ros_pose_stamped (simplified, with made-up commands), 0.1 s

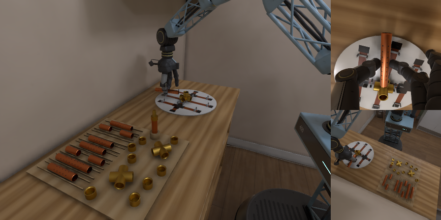R 766 -302 59, 0 -2 -100, -5 -100 2, 16, tips 0 -23 175, 30 97 176, 0 17 177, -30 96 176. Base. Camera 498 631 437, 25 -85 -47, -96 -29 1
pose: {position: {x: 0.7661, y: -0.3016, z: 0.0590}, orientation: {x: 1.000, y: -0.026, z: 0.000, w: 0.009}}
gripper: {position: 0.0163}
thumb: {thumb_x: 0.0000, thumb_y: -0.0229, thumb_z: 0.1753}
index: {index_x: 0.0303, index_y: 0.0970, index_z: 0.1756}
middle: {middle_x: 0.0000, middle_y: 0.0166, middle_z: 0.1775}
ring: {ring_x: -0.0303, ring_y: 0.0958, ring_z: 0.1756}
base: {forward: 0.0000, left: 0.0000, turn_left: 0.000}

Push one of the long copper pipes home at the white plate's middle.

pose: {position: {x: 0.7606, y: -0.3199, z: 0.0492}, orientation: {x: 0.993, y: -0.118, z: 0.001, w: 0.012}}
gripper: {position: 0.0017}
thumb: {thumb_x: 0.0000, thumb_y: -0.0137, thumb_z: 0.1724}
index: {index_x: 0.0303, index_y: 0.0959, index_z: 0.1761}
middle: {middle_x: 0.0000, middle_y: 0.0040, middle_z: 0.1726}
ring: {ring_x: -0.0303, ring_y: 0.0947, ring_z: 0.1761}
base: {forward: -0.0001, left: 0.0000, turn_left: 0.000}
